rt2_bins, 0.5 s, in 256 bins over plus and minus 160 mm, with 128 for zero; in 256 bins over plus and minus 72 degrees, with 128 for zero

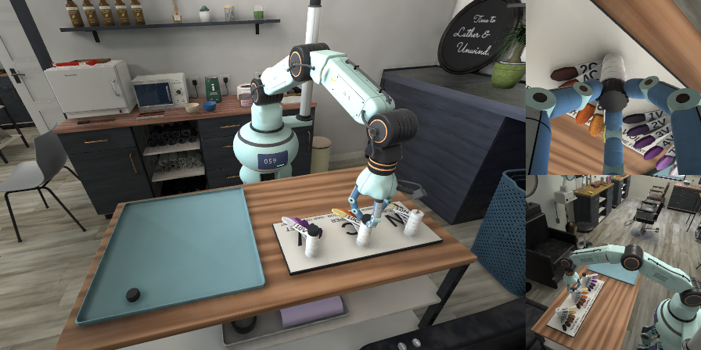R 656 115 110, 0 0 -100, 16 -99 0, 23, tips 0 -20 146, 17 10 146, -16 10 146. Base. Camera 1086 -251 567, -83 16 -53, 22 98 -3

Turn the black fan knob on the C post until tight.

0 128 128 128 129 128 22 241 128 128 128 128 128 128 128 128 128 128 128 128
